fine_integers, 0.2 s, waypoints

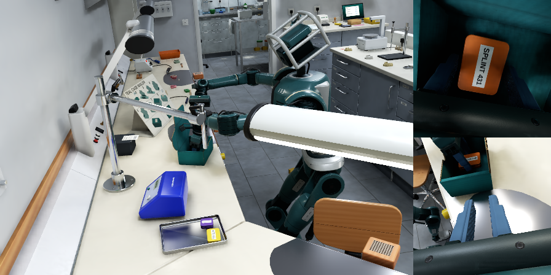R 538 -233 1015, 13 84 -52, 99 -15 1, 20. L 536 21 899, 25 -4 -97, -20 -98 -1, 64. Base. Camera 299 1735 1715, 9 -92 -39, -99 -7 -8
53846,-23262,101534,-17369,-15090,-9802,2041,53623,2108,89859,30864,-3203,4004,6435,0,0,0

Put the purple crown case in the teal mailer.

53853,-23259,101537,-17369,-15092,-9802,2041,53622,2107,93359,30870,-3202,4011,6435,1,5,-1
